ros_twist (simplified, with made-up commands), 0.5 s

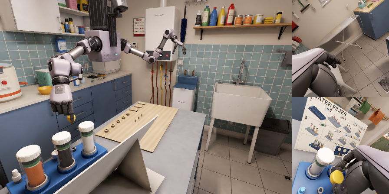R 457 -769 206, 1 1 -100, 78 -62 0, 14, tips 15 27 124, 22 66 126, 5 45 63, -12 43 56, -28 40 51. L 592 424 423, 0 0 -100, -100 0 0, 96, tips 15 12 123, 26 -105 124, 5 -106 125, -16 -106 122, -40 -102 103. Base. Camera 992 -1135 496, -42 85 -33, 90 44 1

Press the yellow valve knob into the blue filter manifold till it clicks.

right_twist: {linear: {x: -0.008, y: -0.020, z: -0.190}, angular: {x: -0.02, y: 0.00, z: -0.03}}
right_gripper: {position: 0.000}
right_thumb: {thumb_x: 0.000, thumb_y: 0.000, thumb_z: 0.000}
right_index: {index_x: 0.000, index_y: 0.000, index_z: 0.000}
right_middle: {middle_x: 0.000, middle_y: 0.000, middle_z: 0.000}
right_ring: {ring_x: 0.000, ring_y: 0.000, ring_z: 0.000}
right_little: {little_x: 0.000, little_y: 0.000, little_z: 0.000}
left_twist: {linear: {x: 0.000, y: 0.000, z: 0.000}, angular: {x: 0.00, y: 0.00, z: 0.00}}
left_gripper: {position: 0.096}
left_thumb: {thumb_x: 0.000, thumb_y: 0.000, thumb_z: 0.000}
left_index: {index_x: 0.000, index_y: 0.000, index_z: 0.000}
left_middle: {middle_x: 0.000, middle_y: 0.000, middle_z: 0.000}
left_ring: {ring_x: 0.000, ring_y: 0.000, ring_z: 0.000}
left_little: {little_x: 0.000, little_y: 0.000, little_z: 0.000}
cmd_vel: {linear: {x: 0.000, y: 0.000}, angular: {z: 0.000}}
